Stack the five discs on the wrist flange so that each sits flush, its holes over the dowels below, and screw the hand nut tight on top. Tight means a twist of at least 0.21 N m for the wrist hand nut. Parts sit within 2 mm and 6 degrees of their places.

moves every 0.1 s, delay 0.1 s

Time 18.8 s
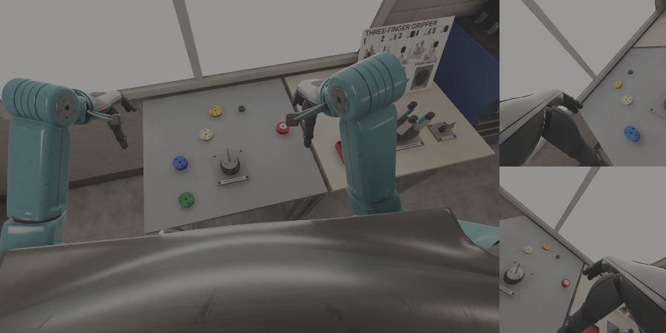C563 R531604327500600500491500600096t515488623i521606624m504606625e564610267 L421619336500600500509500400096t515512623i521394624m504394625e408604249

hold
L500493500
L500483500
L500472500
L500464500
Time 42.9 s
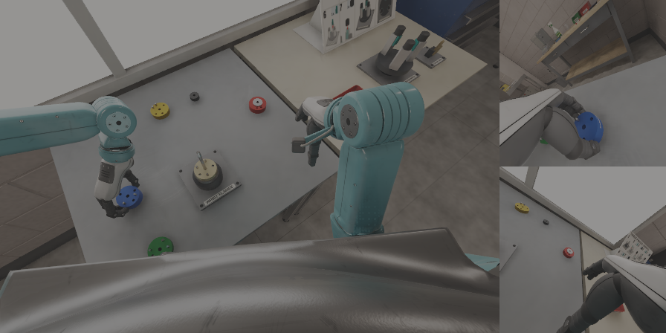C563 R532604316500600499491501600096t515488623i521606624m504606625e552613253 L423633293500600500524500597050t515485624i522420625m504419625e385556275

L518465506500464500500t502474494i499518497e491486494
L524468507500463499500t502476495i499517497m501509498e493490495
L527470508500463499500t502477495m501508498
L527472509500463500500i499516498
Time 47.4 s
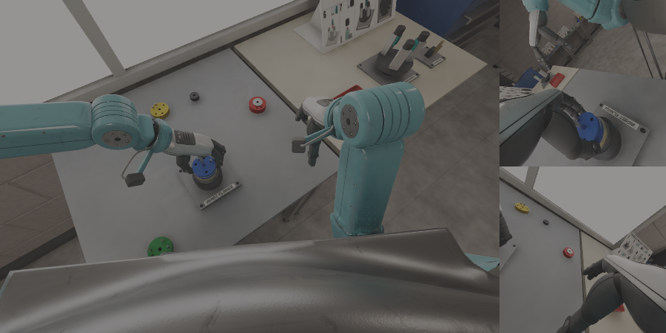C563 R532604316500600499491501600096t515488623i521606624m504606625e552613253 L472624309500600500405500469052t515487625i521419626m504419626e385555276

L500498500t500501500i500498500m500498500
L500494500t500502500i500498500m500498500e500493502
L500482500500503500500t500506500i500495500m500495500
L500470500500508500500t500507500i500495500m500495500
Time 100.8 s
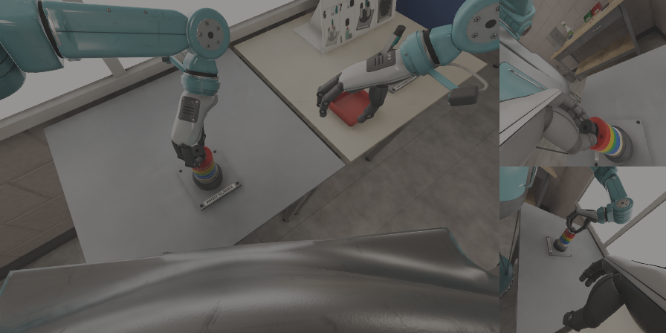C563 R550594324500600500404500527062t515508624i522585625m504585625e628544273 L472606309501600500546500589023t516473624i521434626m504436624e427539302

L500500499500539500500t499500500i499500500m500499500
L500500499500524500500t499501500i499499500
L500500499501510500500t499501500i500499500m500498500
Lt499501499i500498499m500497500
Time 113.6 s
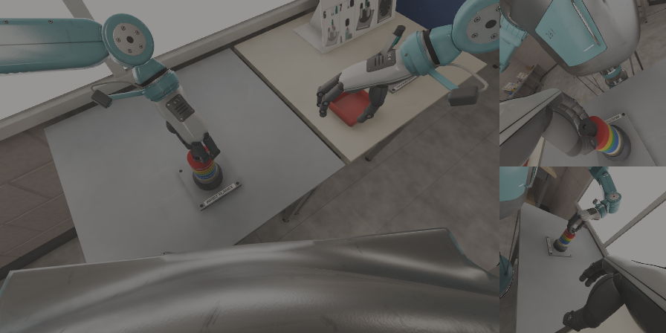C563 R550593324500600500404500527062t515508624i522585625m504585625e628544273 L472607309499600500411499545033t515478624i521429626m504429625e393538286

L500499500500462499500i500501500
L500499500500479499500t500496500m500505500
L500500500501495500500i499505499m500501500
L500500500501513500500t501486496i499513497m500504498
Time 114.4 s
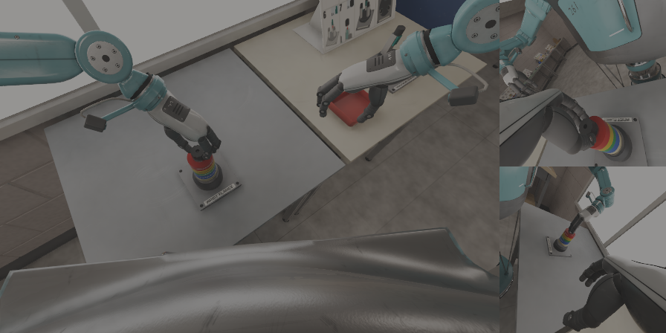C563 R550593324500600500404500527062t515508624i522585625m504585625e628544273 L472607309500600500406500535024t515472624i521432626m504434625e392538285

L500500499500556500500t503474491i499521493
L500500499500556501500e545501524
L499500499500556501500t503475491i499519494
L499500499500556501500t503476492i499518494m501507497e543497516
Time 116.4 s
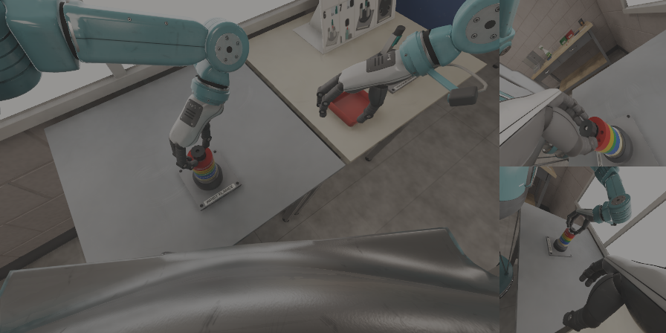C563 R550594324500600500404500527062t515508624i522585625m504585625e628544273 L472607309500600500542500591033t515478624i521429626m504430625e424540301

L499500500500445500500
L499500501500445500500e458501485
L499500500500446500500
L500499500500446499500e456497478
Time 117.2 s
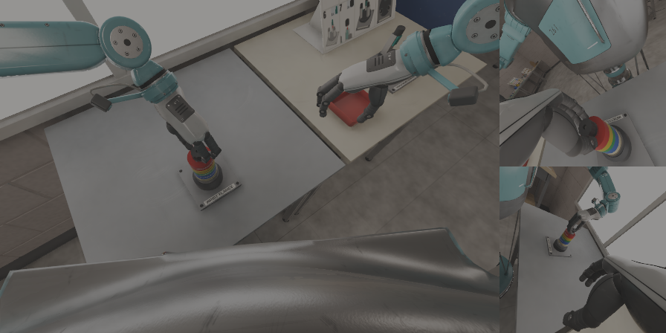C563 R550594324500600500404500527062t515508624i522585625m504585625e628544273 L472607309499600500409499540033t515477624i521430626m504430625e393538285

L501499499501471499500t500496500i500501500m500505500e486487487
Lt500499500m501499500
L499500500500504499500t501491498i499507498m501502499
L499501500500519500500t502481495i499515496m500506498
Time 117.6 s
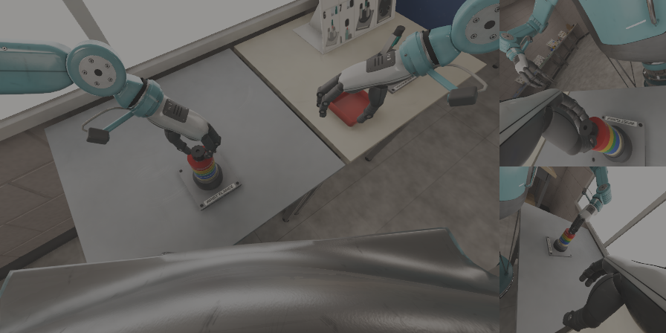C563 R550594324500600500404500527062t515508624i522585625m504585625e628544274 L472607309500600500400500508027t515475624i521431626m504433625e389536282

L500501500500533500500t502480494m500507497
L500500500500545500500i500515496m500508498e527511522
L501500500500552500500t501480494i500516496m501508498
L501500500500554500500t502477492i499518494m501509497
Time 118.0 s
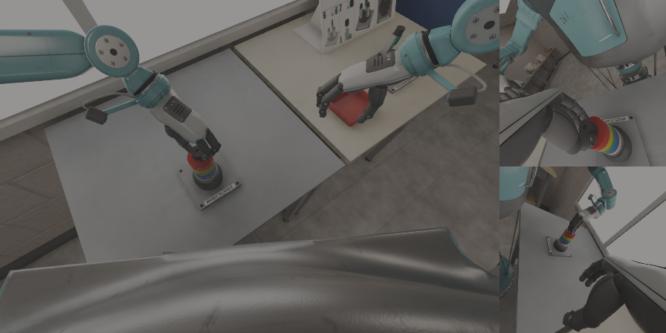C563 R550594324500600500404500527062t515508624i522585625m504585625e628544274 L472607309500600500418500557023t515472624i521433625m504435625e399541290

L500500500500555500500t502474491i499519494e543503524
L500501500500555501500m500509496
L501500499501555501500i499518494e542497517
L500500499501554500500t502478493i498515495m500507497
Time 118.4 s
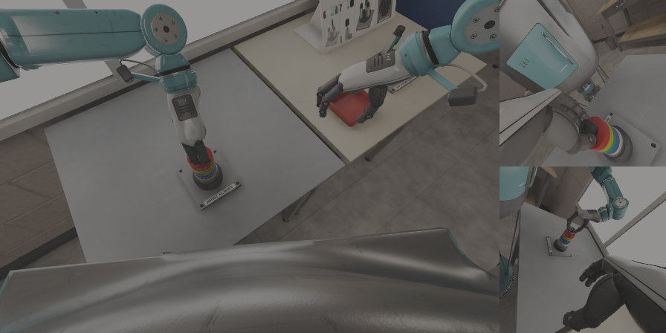C563 R550594324500600500404500527062t515508624i522585625m504585625e627544273 L472607309500600499482501598023t515473624i522434625m504435625e416542299

L500500499500554500500t502476492i498516495e535494510
L500500499500554501500t502477493i499515495
L500500499501551501500t501487497i500509498m501504499e525491505
L500500499501543500500t500499500i500501500m500501500
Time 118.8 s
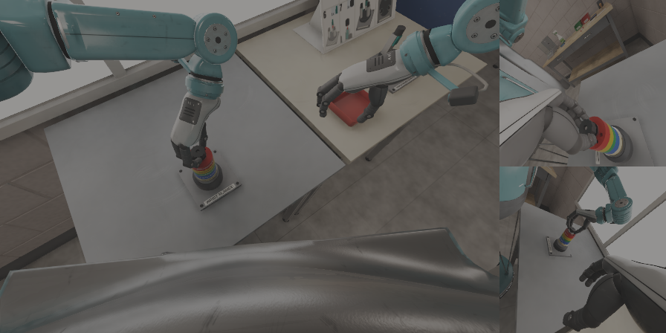C563 R550593324500600500404500527062t515508624i522585625m504585625e627544273 L472607309500600499556501583023t516473624i522434625m504436625e429539302

L500500499501530500500t499501500i500499500m500499500
L500500500500515500500t499501500i500499500m500498500
Lt499501500i500498500m500497500
Lt499501500i500498500m500497500
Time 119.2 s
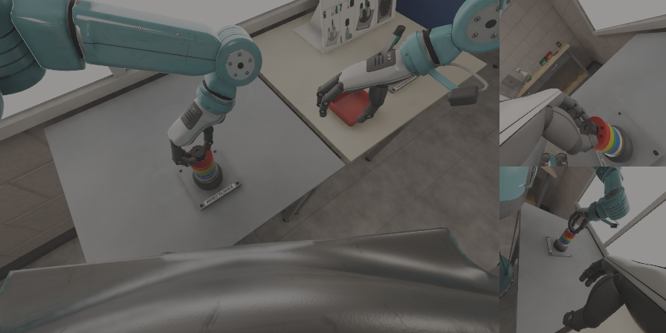C563 R550593324500600500404500527062t515508624i522585625m504585625e628544273 L472607309500600500582500557027t516476625i522432626m504434625e431538302

Lt499502500i500497500m500497500
Lt499502499i500499500
L500501500501496500500
L500500500500485500500m500499500
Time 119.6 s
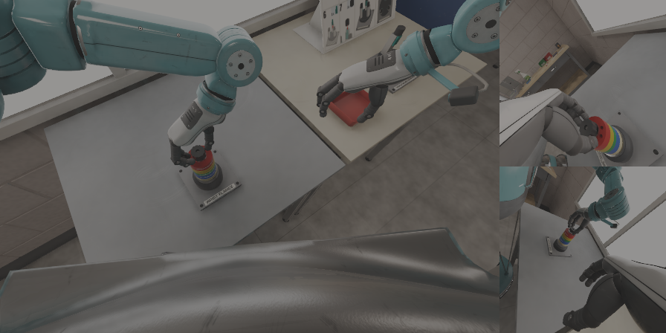C563 R550593324500600500404500527062t515508624i522585625m504585625e628544273 L472607309500600500582500558033t515478624i522429626m504431625e431538302

L500500500500471500500t500499500m500499500e492503499
L500500500500458500500
L499500501500449500500e476506495
L499500501500445500500
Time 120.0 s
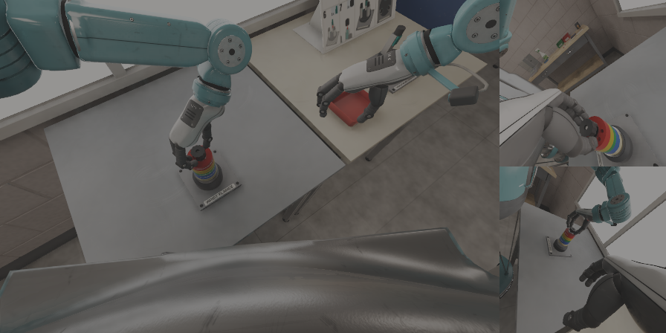C563 R550593324500600500404500527062t515508624i522585625m504585625e628544273 L472607309500600500547500588032t515477624i522430626m504430625e425540301

L499500500500444500500e464504490
L499501500500444500500
L500500500500444499500e456500482
L500500500500444499500
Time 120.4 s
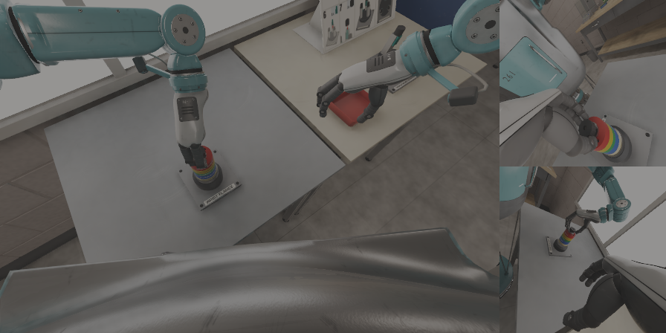C563 R550594324500600500404500527062t515508624i522585625m504585625e628544273 L472607309499600501477499597032t515477624i522430626m504430625e413542298

L499499500500444499500e458495476
L499500500500445499500
L499500500500447499500t500498500i499505499m500503500e464487473
L500500499500454499500t500496500i499506499m500505500
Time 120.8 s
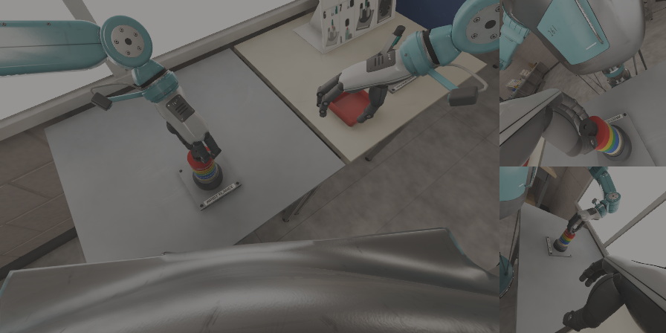C563 R550594324500600500404500527062t515508624i522585625m504585625e628545273 L472607309499600500409499542032t515477624i522430626m504430625e392538285

L500499499500465499500i500501500
Lt500497500m500505500
L499500500500498500500t501495499i500505499m501502499
L500500500500512500500t502485496i499512497m501505498
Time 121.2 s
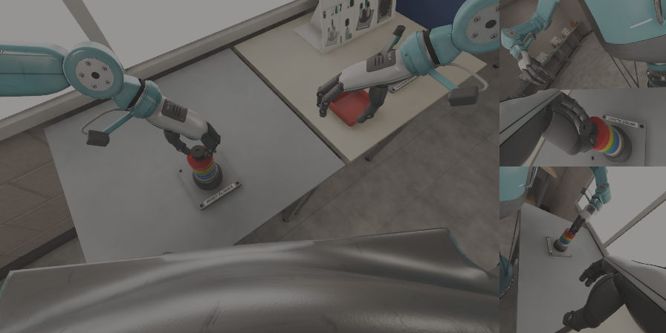C563 R550593324500600500404500527062t515508624i522585625m504585625e628544273 L472607309500600500400500503027t515474624i521431626m504434626e388535282

L500500500500523500500t502480494i499515495m501506497
L500500500500534500500t502479493i499516495m500507497e517510515
L500500499501539500500t501482495i499514496m500506498
L500500499500536500500t501481495i499515496
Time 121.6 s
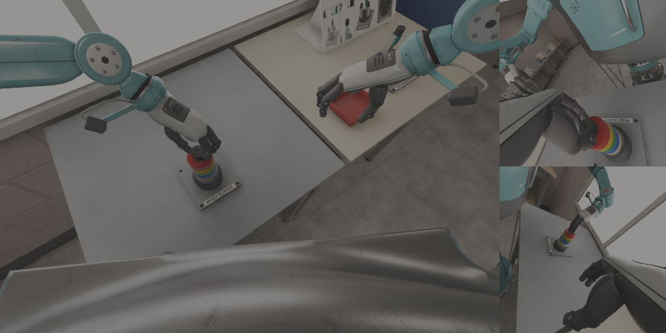C563 R550594324500600500404500527062t515508624i522585625m504585625e628544273 L472607309500600500408500539024t516472624i521432625m504435625e394539287

L500500499500530500500t501481494
L500500499500528500500t501480493i500516495e521502514
L500500499500529500500t501477492i500518494m501507497
L500500499500532501500t501474490i500520493m501508496
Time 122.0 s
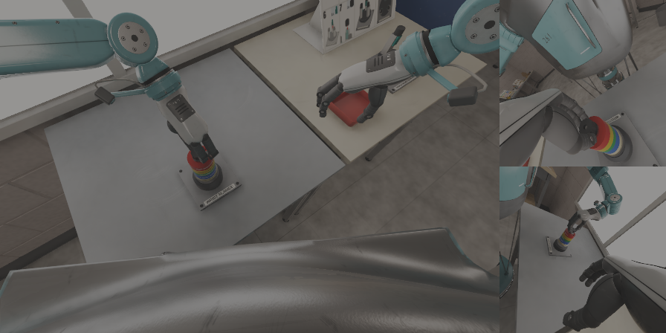C563 R550594324500600500404500527062t515508624i522585625m504585625e628544273 L472607309501600500434501575023t517472624i521432625m504435625e403541293

L499500499501535501500m500508497e529500515
L499500499501536500500m500507497
L499499499500536500500t499474490
L500500499500536501500e528497510
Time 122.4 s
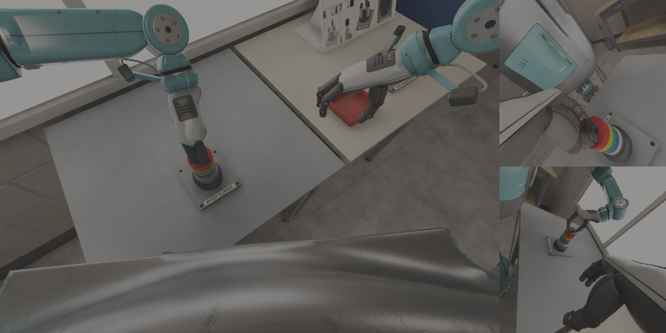C563 R550594324500600500404500527062t515508624i522585625m504585625e627544273 L472607309501600500477500597022t519472624i521433625m503436624e414542298

L500500499501536501500t496476491
L499499499501534501500
L499499499500529500500t494477492i499518494m501505498
L499500499500517500500
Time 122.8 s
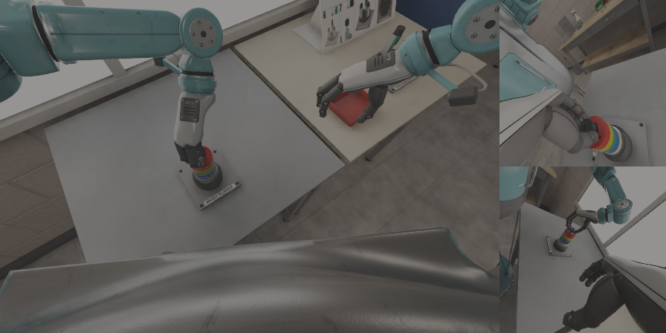C563 R550594324500600500404500527062t515508624i522585625m504585625e627544273 L472607309500600500526500597021t521472624i521433625m503437624e423541301

Lt492477492i500517495
hold
Lt490478492
hold
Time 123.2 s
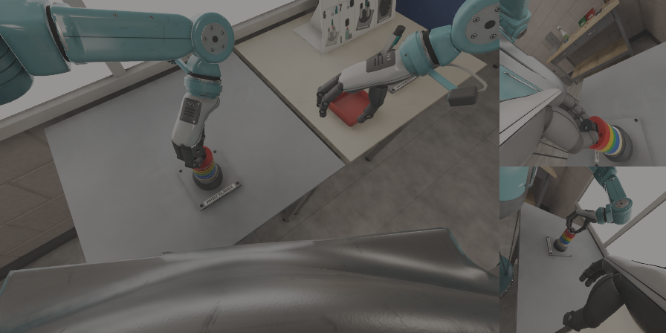C563 R550594324500600500404500527062t515508624i522585625m504585625e627544273 L472607309501600499534500594022t521472624i522434625m503437624e424541301

Lt489478492i499515495
hold
Lt489479492
Lt492480493i499514496m501504499
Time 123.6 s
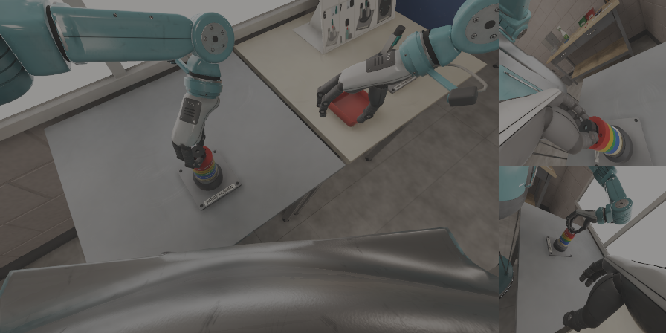C563 R550594324500600500404500527062t515508624i522585625m504585625e628544273 L472607309500600499534500594022t520472624i522434625m503437624e424541301

Lt495490497i500507498m501502499
L500500499501500500500t501500500i501500500m500500499
L500500500501499500500t500501500i500499500m500499500
L500499500t499501500i500498500m500499500
Lt499501500i500498500m500498500e502495501
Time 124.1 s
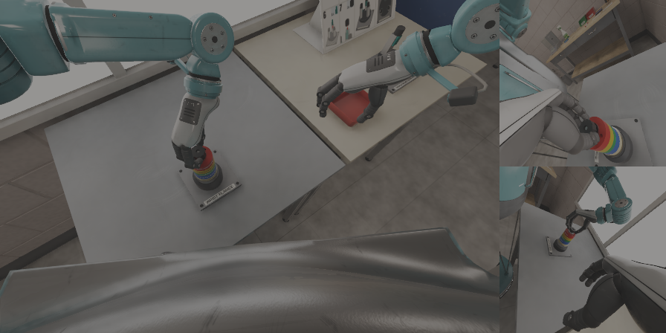C563 R550594324500600500404500527062t515508624i522585625m504585625e628544274 L472607309500600500533500594026t521474624i522432625m503435624e424541301

L500499500t499502500i500497500m500497500
L500493500t497509500i500491500m500489500
L500485500t496509500i499492500m501490501
L498478500500497500500t496506500
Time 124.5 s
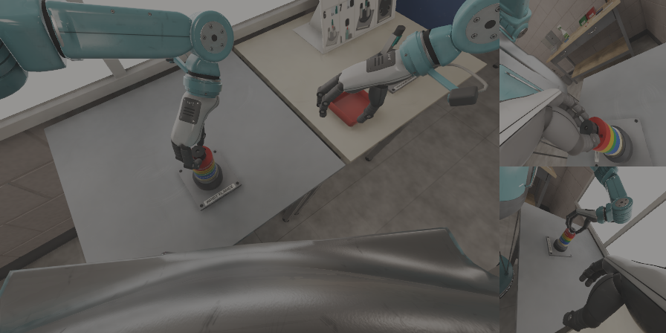C563 R550594324500600500404500527062t515508624i522585625m504585625e628544273 L472605309501600500534500594038t519480624i522426625m503427624e424538301

L495473500500492501500t497502500
L488474499500487500500
L479481498499485500500m500499500
L472487497499483500500e468491488
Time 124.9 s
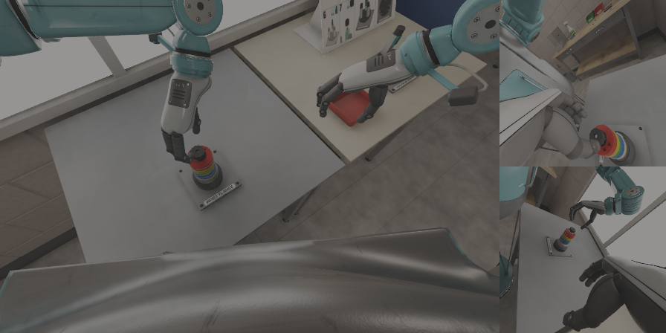C563 R550594324500600500404500527062t515508624i522585625m504585625e627544273 L468595309500600501521499598046t516484624i521423625m504423625e416534298

L468491497500482500500e464492484
L466492497500482500500e463493481
L465492496499482500500
L468493496499483500500
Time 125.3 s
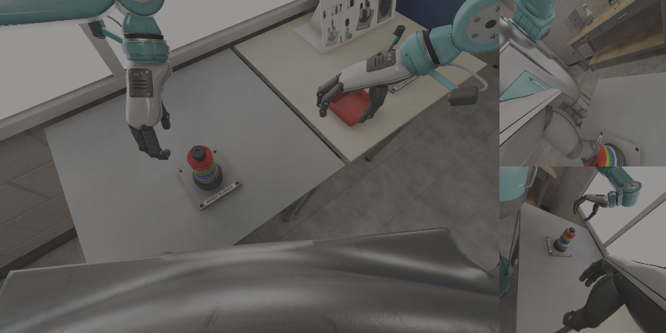C563 R550593324500600500404500527062t515508624i522585625m504585625e628544273 L455591307500600500495500600046t516484624i521423625m504423625e400531291

L471494497500485500500
L480496498500489501500
L491498499
hold
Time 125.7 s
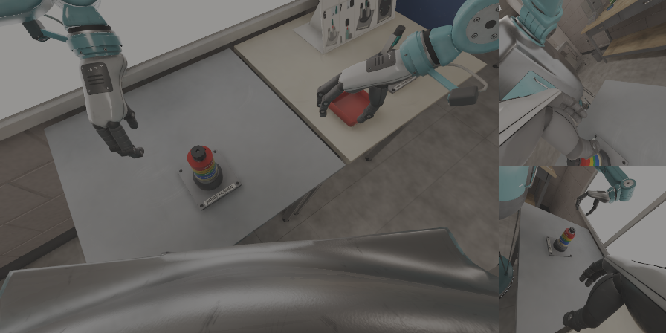C563 R550593324500600500404500527062t515508624i522585625m504585625e628544274 L445588306500600500476500597046t516484624i521423625m504423625e392531284

L500500501
hold
hold
hold
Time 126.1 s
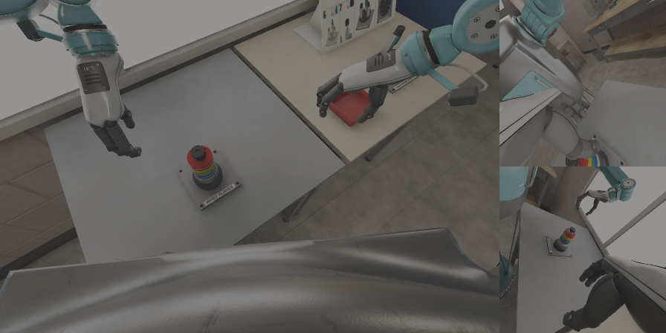C563 R550593324500600500404500527062t515508624i522585625m504585625e628544273 L445588306500600500476500597046t516484624i521423625m504423625e392531285

hold
hold
hold
hold
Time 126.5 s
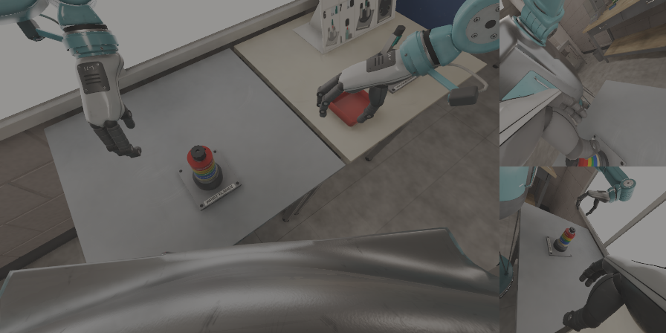C563 R550593324500600500404500527062t515508624i522585625m504585625e628544273 L445588306500600500476500597046t516484624i521423625m504423625e392531285

hold
hold
hold
hold
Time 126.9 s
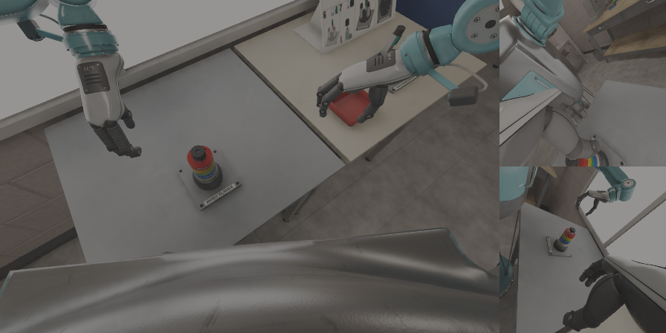C563 R550593324500600500404500527062t515508624i522585625m504585625e628544273 L445588306500600500476500597046t516484624i521423625m504423625e392531285

done
